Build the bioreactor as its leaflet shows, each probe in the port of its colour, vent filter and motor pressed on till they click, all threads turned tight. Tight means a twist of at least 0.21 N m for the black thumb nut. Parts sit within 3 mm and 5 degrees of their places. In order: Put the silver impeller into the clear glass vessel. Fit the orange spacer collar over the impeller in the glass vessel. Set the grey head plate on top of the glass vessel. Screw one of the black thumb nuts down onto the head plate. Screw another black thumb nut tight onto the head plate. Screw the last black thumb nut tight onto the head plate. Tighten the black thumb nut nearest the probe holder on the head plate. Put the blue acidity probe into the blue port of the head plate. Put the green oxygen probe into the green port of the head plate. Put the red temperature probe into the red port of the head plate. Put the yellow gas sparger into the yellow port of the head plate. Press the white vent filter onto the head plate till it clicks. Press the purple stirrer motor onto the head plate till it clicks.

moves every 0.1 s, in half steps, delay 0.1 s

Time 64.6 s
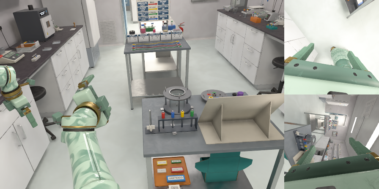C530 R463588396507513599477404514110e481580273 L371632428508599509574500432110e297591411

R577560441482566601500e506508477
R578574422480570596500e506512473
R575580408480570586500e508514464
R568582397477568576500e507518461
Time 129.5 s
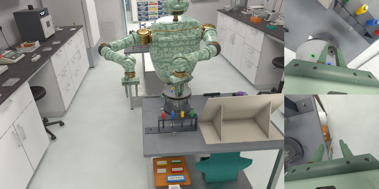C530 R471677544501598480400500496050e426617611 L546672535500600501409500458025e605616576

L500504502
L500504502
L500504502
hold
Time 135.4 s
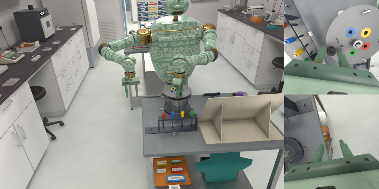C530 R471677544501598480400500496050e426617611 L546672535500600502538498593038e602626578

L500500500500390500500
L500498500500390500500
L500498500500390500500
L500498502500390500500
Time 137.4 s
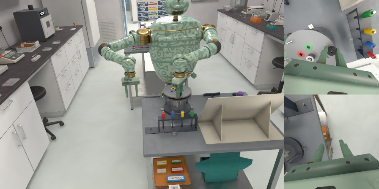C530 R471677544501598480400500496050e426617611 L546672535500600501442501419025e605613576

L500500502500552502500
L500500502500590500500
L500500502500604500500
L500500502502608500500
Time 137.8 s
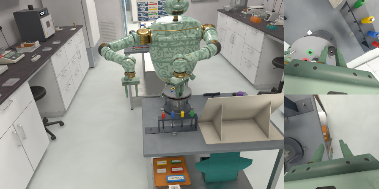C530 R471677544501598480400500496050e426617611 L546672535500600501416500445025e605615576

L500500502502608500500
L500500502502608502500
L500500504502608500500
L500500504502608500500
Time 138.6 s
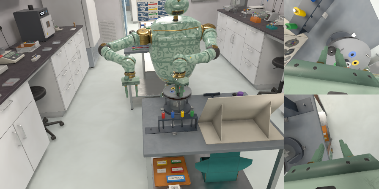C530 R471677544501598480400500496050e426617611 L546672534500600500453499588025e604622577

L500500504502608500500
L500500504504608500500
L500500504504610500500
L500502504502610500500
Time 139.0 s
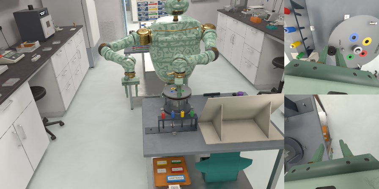C530 R471677544501598480400500496050e426617611 L546672534500600500533500594025e603626578

L500502506502608500500
L500502506504608500500
L500502506504610500500
L500502506502608500500
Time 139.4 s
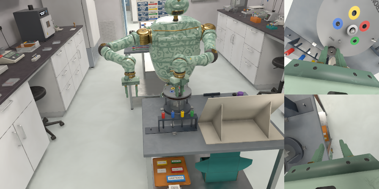C530 R471677544501598480400500496050e426617611 L546672534500600500592501538025e602628579

L500502506502608498500
L500502506504610498500
L500502506504610498500
L500502506502608500500
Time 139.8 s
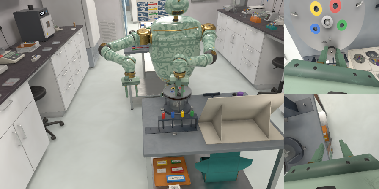C530 R472677544501598480400500496050e426617611 L546672534499600500590500457025e601631580

L500502506502608500500
L500502506502598500500
L500502506502558500500
hold
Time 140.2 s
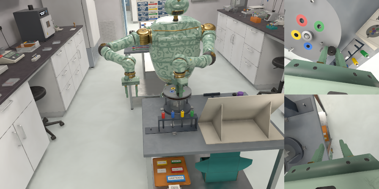C530 R471677544501598480400500496050e426617611 L546672534499600499533500405025e600633581

hold
L500498502500500500500
hold
hold
hold
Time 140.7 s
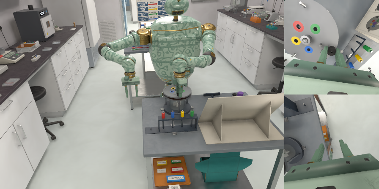C530 R471677544501598480400500496050e426617611 L546672534499600499525500403025e600633581

hold
L500498502500500500513
hold
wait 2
L502500502502478500500
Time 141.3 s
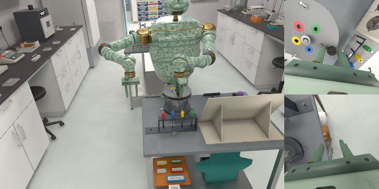C530 R471677544501598480400500496050e426617611 L546672534499600499525500403038e599633581

L500502504502434498500
L500502504500402498500
L498500502498392500500
L500498500498390500500
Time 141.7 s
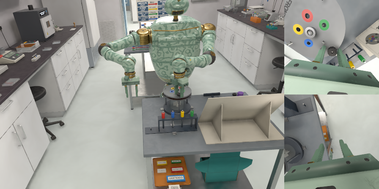C530 R471677544501598480400500496050e426617611 L546673535500600501563500423038e600632580

L500498502500390500500
L502498502500390498500
L502498500498390498500
L500498500498390500500
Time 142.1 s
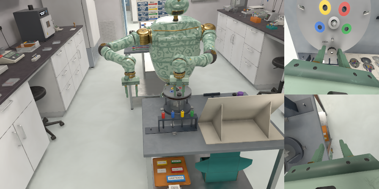C530 R471677544501598480400500496050e426617611 L546673535500600501600500496038e601630579

L500498500500390500500
L500498500500390498500
L500498500498390498500
L500498502498390500500
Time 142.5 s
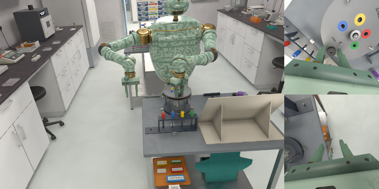C530 R471677544501598480400500496050e426617611 L546672535500600501569499572038e602627578

L502498502500390500500
L502498500500390500500
L500498500500390500500
L500498500498390500500
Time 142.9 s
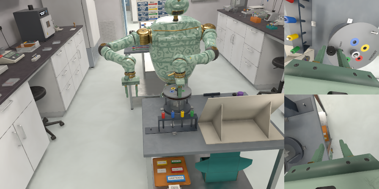C530 R471677544501598480400500496050e426617611 L546672535500600501492499600038e603624577

L500500500498390500500
L500498500500390500500
L500498502500390500500
L500498502500390500500
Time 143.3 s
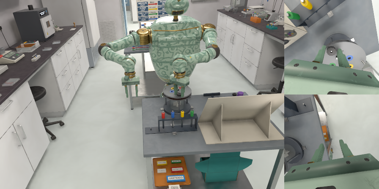C530 R471677544501598480400500496050e426617611 L546672534499600501420499560038e604620577

L500498500500390500500
L502498500500390500500
L500498500498390500500
L500498500498390500500e502474498
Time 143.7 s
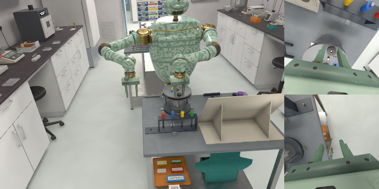C530 R471677544501598480400500496050e426617611 L546672535499600501402499480038e605617576

L500498500500390500500
L500498500500412500500
L500500502500456500500
hold
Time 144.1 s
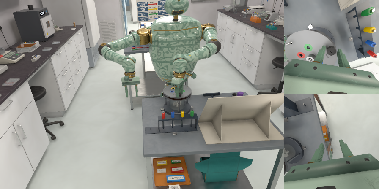C530 R471677544501598480400500496050e426617611 L546672535499600501445500417038e605612576

hold
L500498500500500500462
hold
hold
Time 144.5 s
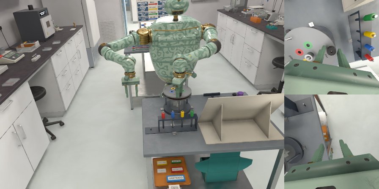C530 R471677544501598480400500496050e426617611 L546672535500600501449500414036e605612576

L500498500
L500498500500506500500
L500498500500544502500
L500500500500586502500
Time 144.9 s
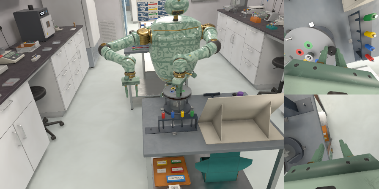C530 R471677544501598480400500496050e426617611 L546672535500600501448501415025e605612576

L500500500500606500500
L500500502500610502500
L500500502502610502500
L500500502502612500500
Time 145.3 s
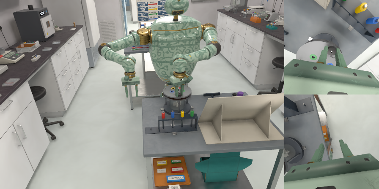C530 R471677544501598480400500496050e426617611 L546672535499600501404500472025e605616576

L500500502502612500500
L500500502502610500500
L500500502502610500500
L500500502502610500500
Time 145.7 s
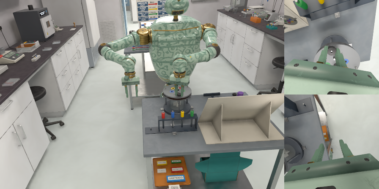C530 R471677544501598480400500496050e426617611 L546672534499600500416499554025e605620577

L500500504502610500500
L500500504504610500500
L500500504504612500500
L500500504502612500500
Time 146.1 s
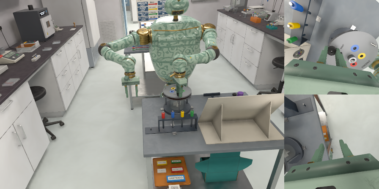C530 R471677544501598480400500496050e426617611 L546672534500600500485500599025e604623577

L500500504504610500500
L500500504504610500500
L500502504504610500500
L500502504504612500500
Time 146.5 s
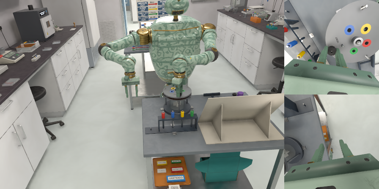C530 R471677544501598480400500496050e426617611 L546672534500600500564500577025e602626578

L500502506504612500500
L500502506504610500500
L500502506504610500500
L500502506504610500500
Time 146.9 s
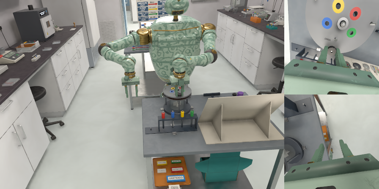C530 R471677544501598480400500496050e426617611 L546672534500600500600500503025e601629579

L500502506504612500500
L500502506502612500500
L500502506502610500500
L498502506502606500500
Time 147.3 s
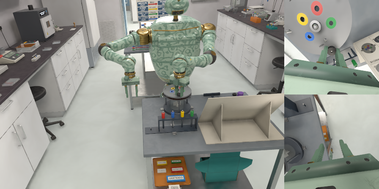C530 R471677544501598480400500496050e426617611 L546672534499600499568500426025e600632580

L498502506502568500500
L500502506502524500500
hold
hold
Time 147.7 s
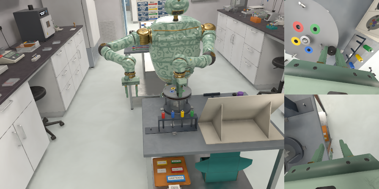C530 R471677544501598480400500496050e426617611 L546672534499600499523499403025e600633581

L500498502500500500500
hold
hold
hold
L500498502500500500500
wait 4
L500498502500500500513
hold
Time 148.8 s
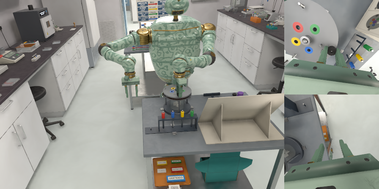C530 R471677544501598480400500496050e426617611 L546672534499600499522499402025e600633581

hold
hold
L502500502502474500500
L500502504502428498500
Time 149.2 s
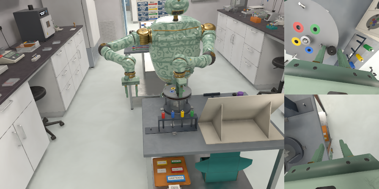C530 R471677544501598480400500496050e426617611 L546672534499600499525500403038e600633581

L500502504500398498500
L500500502500392498500
L500498500498390500500
L500498500498390500500
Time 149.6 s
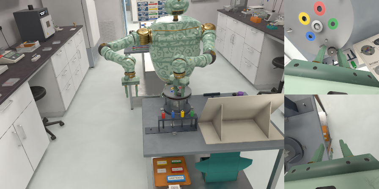C530 R471677544501598480400500496050e426617611 L546673534500600501584500446038e600631580

L502498500500390500500
L502498500500390498500
L500498502500390498500
L500498502498390498500
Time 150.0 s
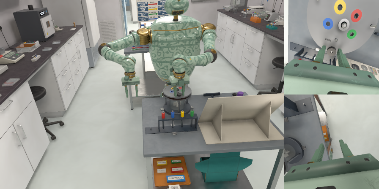C530 R471677544501598480400500496050e426617611 L546672535500600501596500527038e601629579

L502498500498390500500
L502498500500390500500
L500500500500390500500
L500500500500390498500
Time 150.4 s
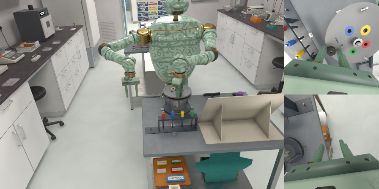C530 R471677544501598480400500496050e426617611 L546673535500600501543499590038e602626578

L500498502500390498500
L500498502498390500500
L502498500498390500500
L500498500500390500500
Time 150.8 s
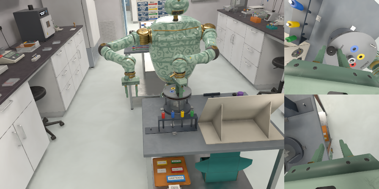C530 R471677544501598480400500496050e426617611 L546673535500600501461499592038e603623577

L498498500500390500500
L500498500500390500500
L502498502500390500500
L500498502498390500500
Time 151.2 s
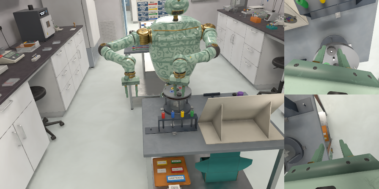C530 R471677544501598480400500496050e426617611 L546673534499600501405499532038e604620577

L500498500498390500500
L500498500500390500500e500474496
L502500500500390500500
L502498500500390500500
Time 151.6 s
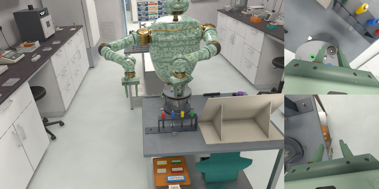C530 R471677544501598480400500496050e426617611 L546673535499600501413500450038e605615576

L500496500500416500500
L500498500500460500500
hold
hold
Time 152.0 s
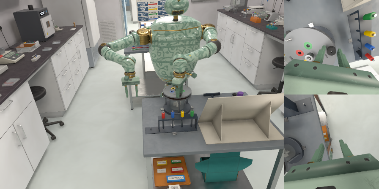C530 R471677544501598480400500496050e426617611 L546673534499600501448500415038e605612576

L500498502500502500462
hold
hold
hold
L500500500500508500500
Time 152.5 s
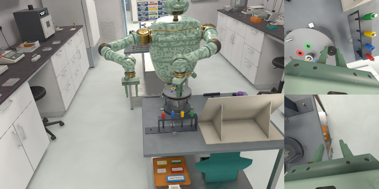C530 R472677544501598480400500496050e426617611 L546673535500600501447501415025e605612576

L500500502500546500500
L500500502500588502500
L498500502500606502500
L500500502500610500500
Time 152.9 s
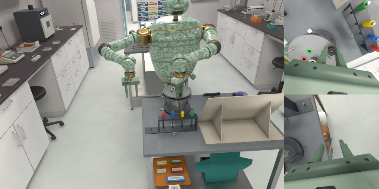C530 R471677544501598480400500496050e426617611 L546672534499600501421500439025e605614576

L500500502502610500500
L500500502502610500500
L500500504502610500500
L500500504502610500500
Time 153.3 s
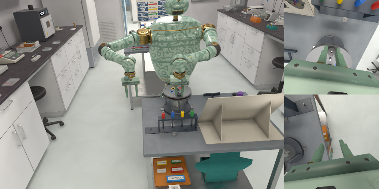C530 R471677544501598480400500496050e426617611 L546672534500600500402499518025e605618576

L500500504502610500500
L500500504502610500500
L500500504504610500500
L502502504504610500500
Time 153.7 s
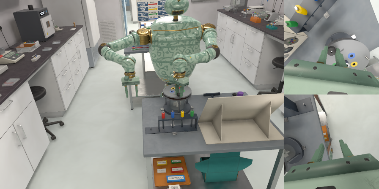C530 R471677544501598480400500496050e426617611 L546672534499600500448500586025e604622577

L502502504502610500500
L502502504502610500500
L502502504504612500500
L500502504504610500500
